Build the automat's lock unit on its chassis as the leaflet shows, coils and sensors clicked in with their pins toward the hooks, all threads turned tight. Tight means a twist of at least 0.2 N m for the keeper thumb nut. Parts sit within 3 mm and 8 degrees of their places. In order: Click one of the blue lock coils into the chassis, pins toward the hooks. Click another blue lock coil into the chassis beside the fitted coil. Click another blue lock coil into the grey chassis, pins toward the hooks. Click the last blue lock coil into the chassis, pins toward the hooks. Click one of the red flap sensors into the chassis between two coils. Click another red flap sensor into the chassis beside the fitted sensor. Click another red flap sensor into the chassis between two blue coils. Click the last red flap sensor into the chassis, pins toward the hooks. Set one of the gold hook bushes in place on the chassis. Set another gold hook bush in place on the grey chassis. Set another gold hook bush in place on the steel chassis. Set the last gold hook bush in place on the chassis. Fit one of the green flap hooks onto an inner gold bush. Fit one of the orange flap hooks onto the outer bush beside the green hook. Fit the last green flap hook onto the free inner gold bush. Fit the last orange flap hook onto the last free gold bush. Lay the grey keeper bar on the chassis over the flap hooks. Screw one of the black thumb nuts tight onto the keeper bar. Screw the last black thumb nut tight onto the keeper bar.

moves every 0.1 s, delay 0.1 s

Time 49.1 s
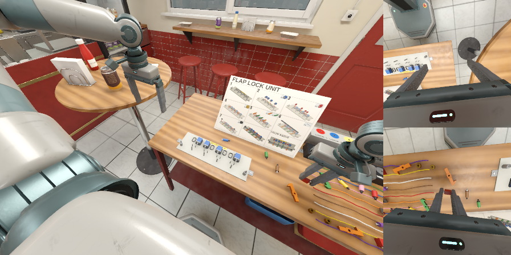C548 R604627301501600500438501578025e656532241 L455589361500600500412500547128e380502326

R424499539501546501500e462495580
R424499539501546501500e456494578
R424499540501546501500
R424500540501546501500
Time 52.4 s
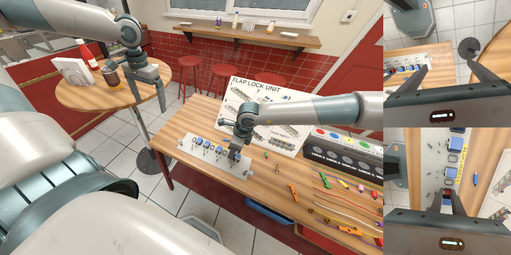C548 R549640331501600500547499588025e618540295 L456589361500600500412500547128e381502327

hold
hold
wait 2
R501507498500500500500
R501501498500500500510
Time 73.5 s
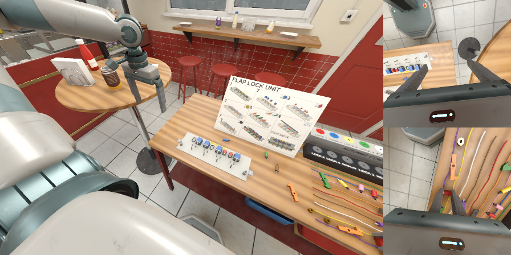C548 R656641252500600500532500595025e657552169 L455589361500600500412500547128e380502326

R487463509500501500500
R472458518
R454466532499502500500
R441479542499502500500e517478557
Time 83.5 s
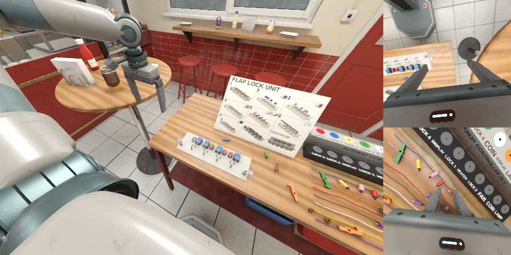C548 R696631282504597523599492514040e662547189 L455588361500600500412500547128e380502326

R508511500
R502508501
R500504501500500499500
hold
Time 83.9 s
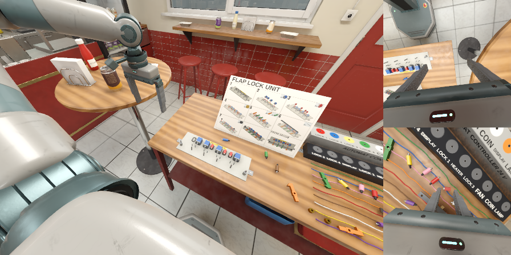C548 R699634282505597524599492513040e663548190 L455588361500600500412500547128e380501326

hold
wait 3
R498498500
R497498500
hold
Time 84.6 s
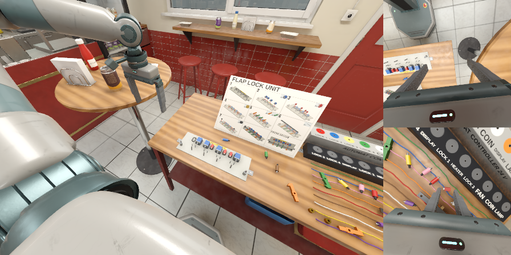C548 R698634283505597524599491513040e663548190 L455588361500600500412500547128e380501326

hold
R499499500
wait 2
R499506501500499500500
R499513502
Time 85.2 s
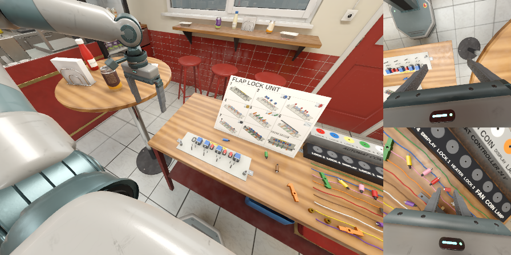C548 R698634283505597524599491513040e663548191 L455588361500600500412500547128e380501326

R499517503
R500516503
R500512503
R500507502
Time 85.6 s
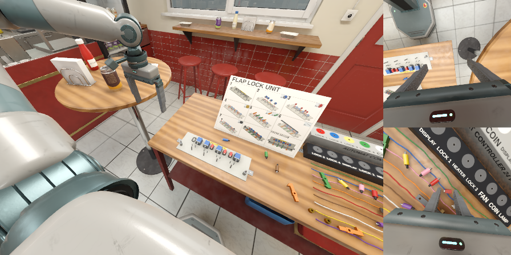C548 R698640284505597524599492514040e663549193 L455588361500600500412500547128e380501326

hold
hold
hold
R499499499500500500460
hold
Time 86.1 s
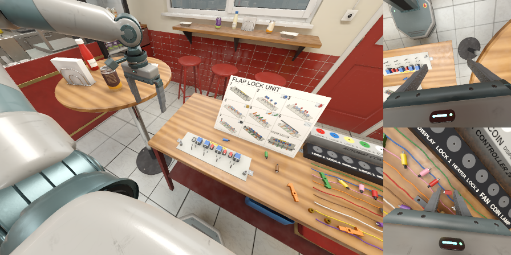C548 R698641284505597524599492514031e663549194 L455588361500600500412500547128e380501326

hold
hold
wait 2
R499489497
R496477495500499500500
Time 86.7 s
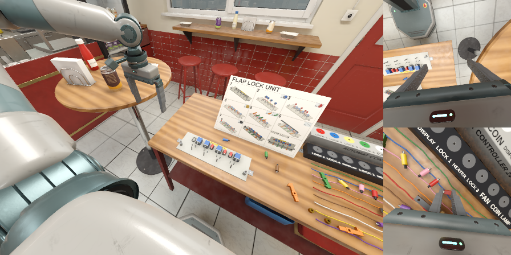C548 R698640284505597524599492514025e663549193 L455588361500600500412500547128e380501326

R486462495500498500500
R472455498500496500500
R452462508499494500500e498488492
R435475519499491500500e500489503
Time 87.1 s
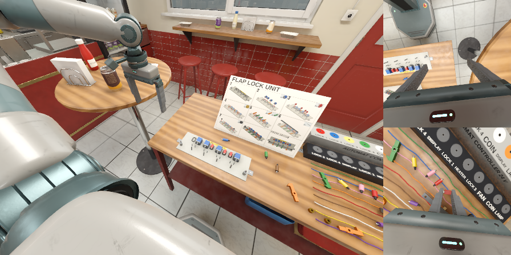C548 R689628284504597524598491518025e662547188 L455588361500600500412500547128e380502326

R423488527498490500500e502489515
R419496531499489500500
R417499531499489501500
R417499531499488501500
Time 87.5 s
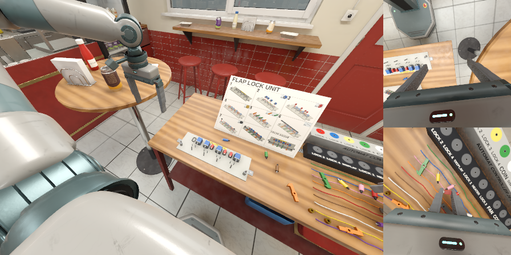C548 R667626293503597523596491528025e663544193 L455589361500600500412500547128e380501326

R417499530499488501500e503491541
R416499531500488501500e501489550
R417499531500488501500
R417499531500489501500
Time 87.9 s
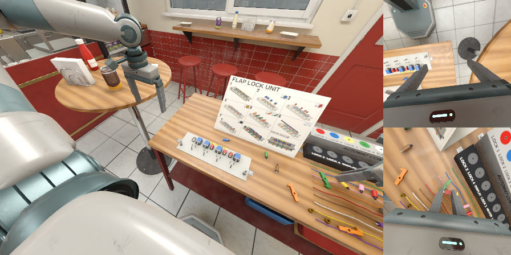C548 R638626304499598522591492542025e663541207 L455589361500600500412500547128e380501326

R417499531500489501500
R417499531500489500500e490490570
R417499531500488501500e485490574
R417499531500488501500e482491574
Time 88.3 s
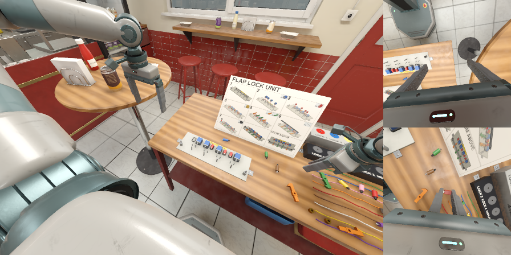C548 R615626312497598521586492551025e661538228 L455589361500600500412500547128e380501326

R418499531500488501500e477494575
R417499531500488501500e472496576
R417499531501489501500e466496576
R417499530501489501500
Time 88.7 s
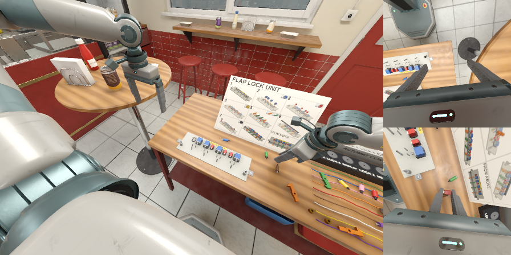C548 R589626322494598520578492562025e652536252 L455589361500600500412500547128e380501326

R418499530501489501500
R418499530501488501500
R418499531501488501500e447502568
R418499531501488501500e442502565
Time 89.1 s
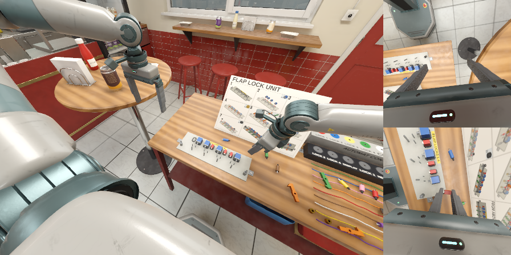C548 R563626332491598520570492571025e638536274 L455588361500600500412500547128e380501325

R418499531501489501500e440502560
R418499531501489501500e438504555
R418499530502489501500
R418499530502489501500
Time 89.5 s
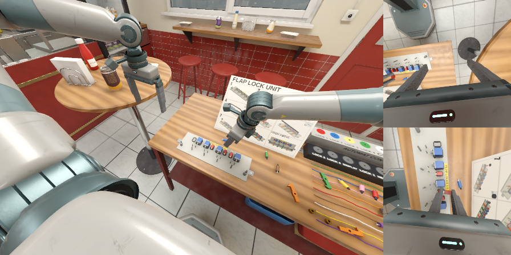C548 R537626342488598518561493579025e618536293 L456589361500600500412500547128e381501325

R418500530502489501500
R420503530502489501500
R431512525502490501500
R446521520501492501500
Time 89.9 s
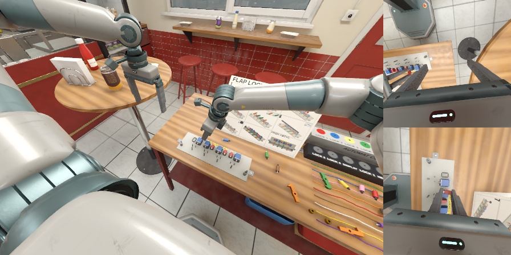C548 R510628352485597518550492586025e597540305 L456589360500600500412500547128e381501325

R467525512
R484523506
R495516501501499500500e492509503
R500510499
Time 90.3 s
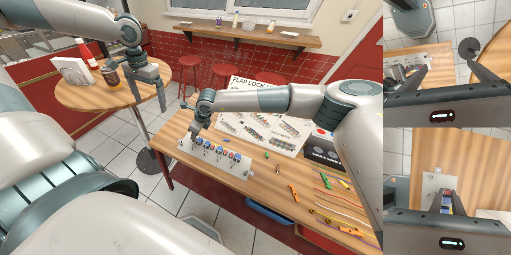C548 R503635354484597518548492588025e589546308 L456589360500600500412500547128e381501325

R501505499
hold
R500500499
hold
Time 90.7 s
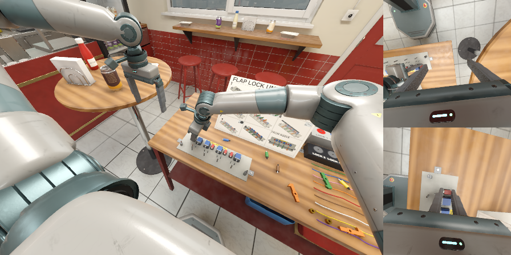C548 R503636354484597518547491588025e588546308 L456588360500600500412500547128e381501325

hold
hold
hold
R501499498
R502499497
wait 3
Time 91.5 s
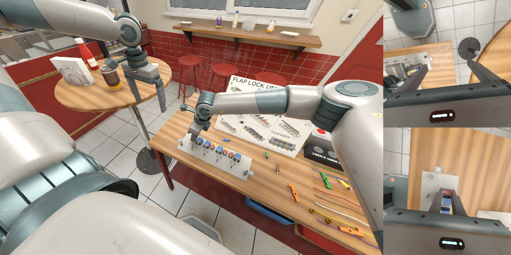C548 R504636354484597518547491588025e589546308 L456588360500600500412500547128e381501325

hold
R501500499499500501500
hold
R501500499498500502500
R500500498497500502500
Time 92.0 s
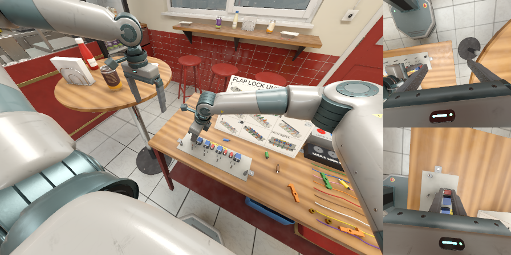C548 R504636354484597517547493588025e589547308 L456588360500600500412500547128e381501325

R500500498497500502500
R500501498497500502500
R500500499497500502500
R500501499497500502500
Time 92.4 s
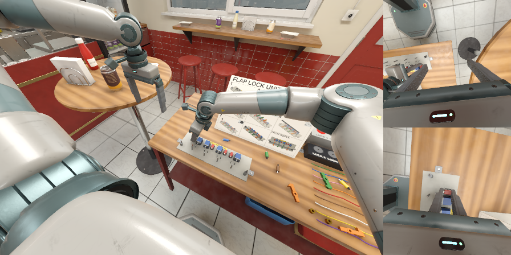C548 R504637354482597514547497588025e590549308 L456588360500600500412500547128e381501325

R500502498
R500504498
R501505498
R501506499
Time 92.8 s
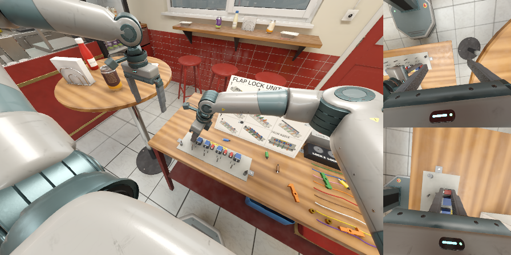C548 R504638354480597511547499588025e590550308 L456588360500600500412500547128e381501325

R501508499
R501513499500500500500
R501517499
R501520499
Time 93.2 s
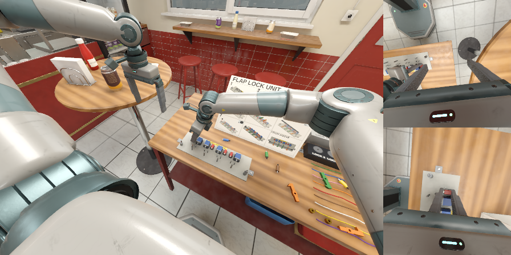C548 R504638354479597511547500588025e591551309 L456588361500600500412500547128e381501326

R501521499
hold
hold
hold
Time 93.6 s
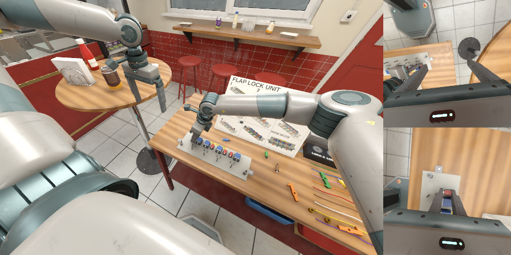C548 R504640355479597512547499588025e590552309 L456588361500600500412500547128e381501327

hold
R501518499
R501520499
hold
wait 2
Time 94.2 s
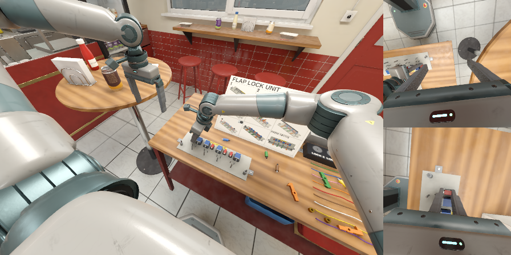C548 R504640355479597512547499588024e590552309 L456588361500600500412500547128e381501327

R501510499499500500500
R501501499500500500510
R501499499500500500508
R502499502
hold
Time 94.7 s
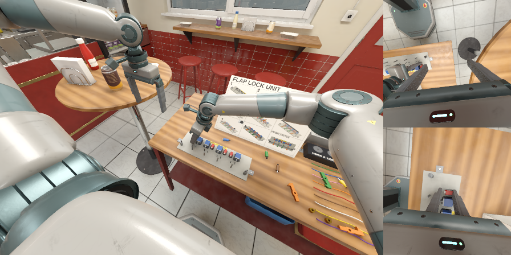C548 R504639354479597512547499588032e591551308 L456588361500600500412500547128e381501326

R500497498500500499500
R500490498497500494500
R501484499494500489500
R501484501491500484500
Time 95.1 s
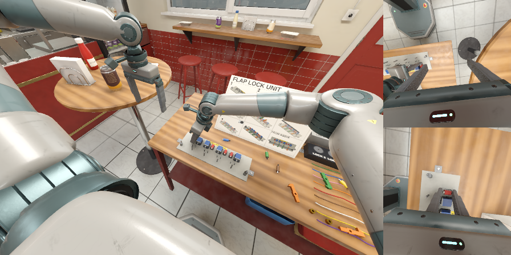C548 R504637354484598510547499588032e587549309 L456588360500600500412500547128e381501325

R501490500489500483500
R501495500492500487500
R501498499495500492500
hold
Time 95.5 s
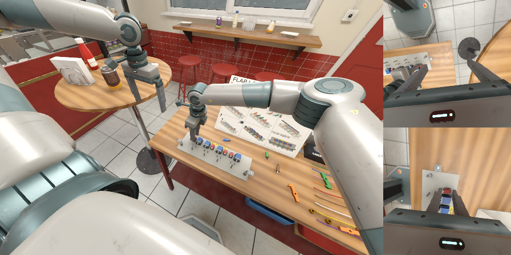C548 R504635354499600500547500588032e576546311 L456588360500600500412500547128e382501325

R502499498500500499474
hold
hold
hold
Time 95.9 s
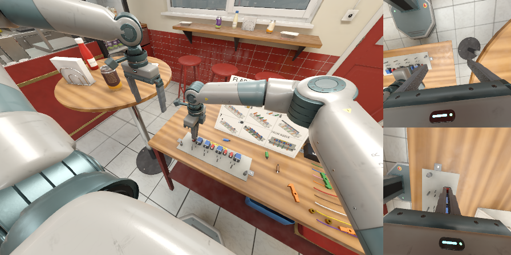C548 R504635354500600500547500588003e575546312 L456588360500600500412500547128e381501325

hold
R500501499
R500503499
R500506499
R500509498
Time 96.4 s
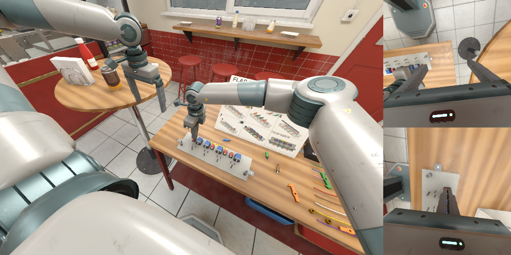C548 R504636355500600500547500588003e575546312 L456588361500600500412500547128e381501325

R500513498
R500518498
R500521499
R500523499
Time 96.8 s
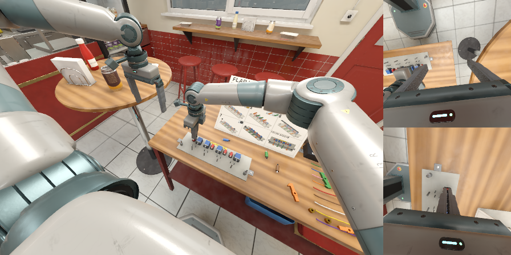C548 R504636356499600500547500588003e575547313 L456588361500600500412500547128e381501327

R500524498
hold
hold
hold
hold
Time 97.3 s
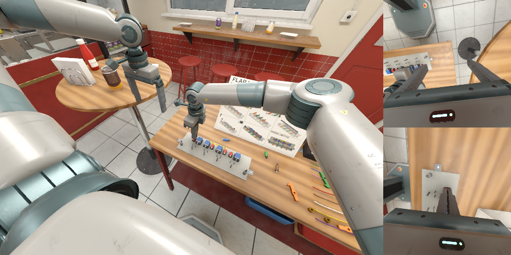C548 R504636356499600500547501588003e574547313 L456588361500600500412500547128e381501327

R500517498
R500512498
R500507498
R500503498
R500503499
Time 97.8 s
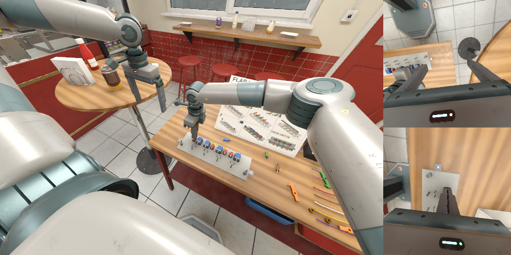C548 R504635355500600499547501588003e574546312 L456588361500600500412500547128e381501326

R501503500
hold
R502503501
R502503502
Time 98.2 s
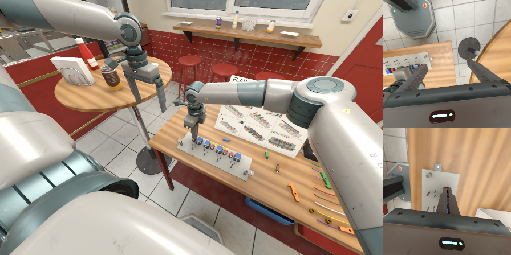C548 R505635355500600500547500588003e575546312 L456588361500600500412500547128e381501326

hold
hold
hold
R501501501
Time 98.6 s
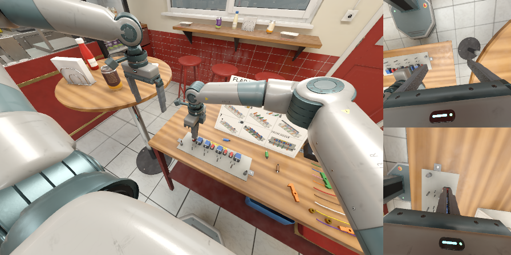C548 R505635355500600499547501588004e575546312 L456588361500600500412500547128e381501326

R501499500
R500498499
R500498498
R499498497
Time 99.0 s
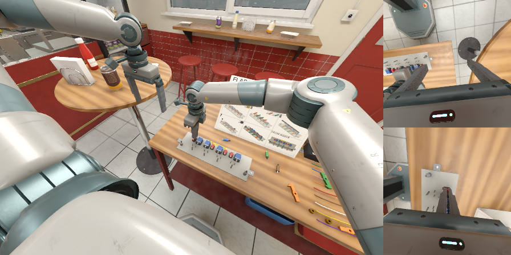C548 R505635355500600500547500588003e575546311 L456588361500600500412500547128e381501325

hold
hold
hold
hold
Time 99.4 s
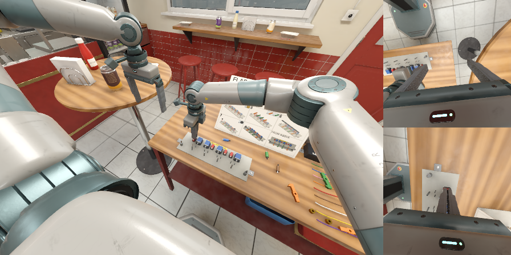C548 R504635355500600500547500588003e575545312 L456588360500600500412500547128e381501325

R501500498494500503533
R501500498488500506500
R501501498484500509500
R500501498483499510500
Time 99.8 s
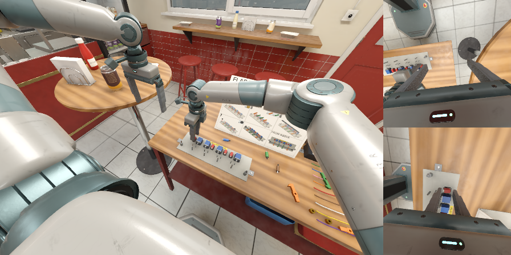C548 R505635355495599491547511588036e575549312 L456588360500600500412500547128e381501325

R500503497488499508500
R500506497493499504500
R499507496
R499507497499500500500
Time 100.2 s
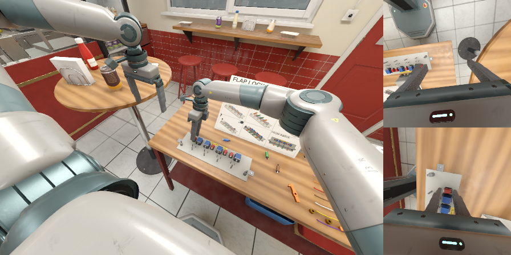C548 R504637354489597480545523586036e574555312 L456588360500600500412500547128e381501325

R500505497
R500503498
hold
hold
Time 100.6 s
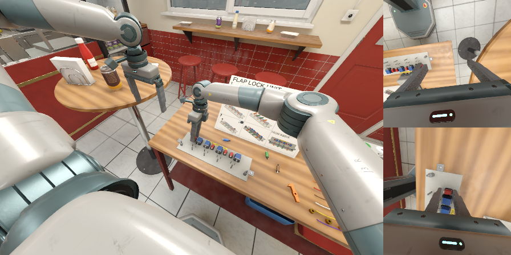C548 R504638354489597479545524586036e574556312 L456588360500600500412500547128e381501325

R500500499500500500464
hold
hold
R501499498
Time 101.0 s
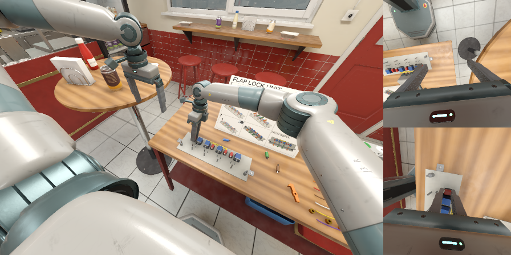C548 R504638354489597479545524586025e574556312 L456588360500600500412500547128e381501325

hold
hold
hold
R500497499505500498500
R500495499509500496500
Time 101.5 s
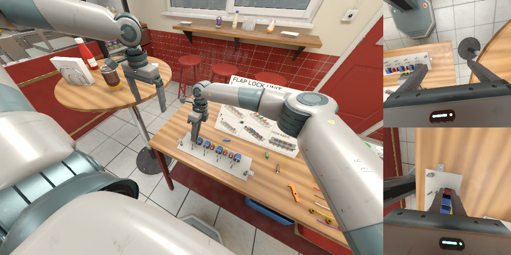C548 R504638354489597480545523586025e574555312 L456588360500600500412500547128e381501325

R500493499513500493500
R500493499515500492500
R500495498513500493500
R500496499511500495500
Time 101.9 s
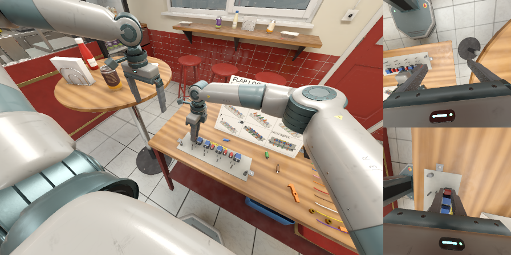C548 R504637354496600493546508588025e575549312 L456588360500600500412500547128e381501325

hold
R501498499503500498500
hold
hold
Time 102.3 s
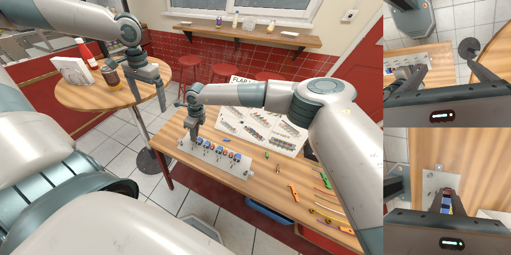C548 R504636354500600500546500589025e575546312 L456588360500600500412500547128e381501325

hold
R500500499e496500501
R501502499500501500500e496500501
R501503499
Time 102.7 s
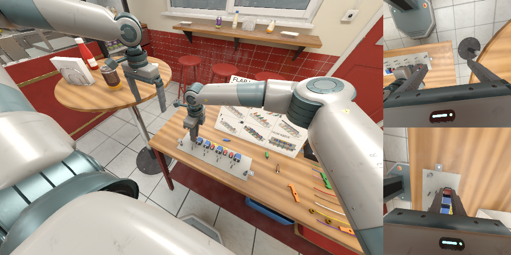C548 R504636354500600500547500589025e574546312 L456588360500600500412500547128e381501325

R501505499
R500505498
R500506498
R500508498
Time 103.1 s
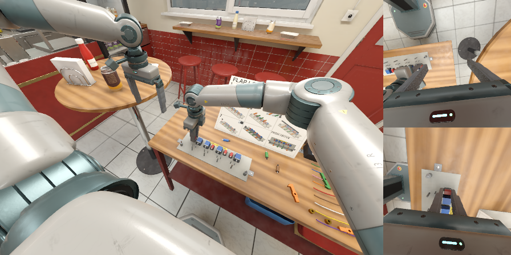C548 R504638354500600500547500588025e574547312 L456589360500600500412500547128e381501325

R500511499
R501513499
R501516499
R501517499
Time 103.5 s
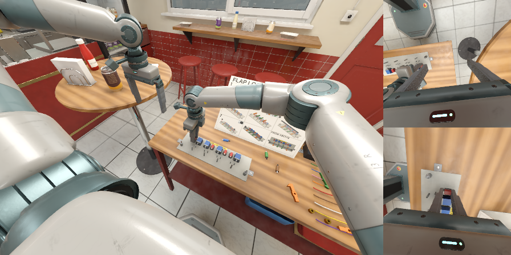C548 R504640355500600500547500588025e574548313 L456589361500600500412500547128e381501326

R501516499500500500500
hold
hold
hold
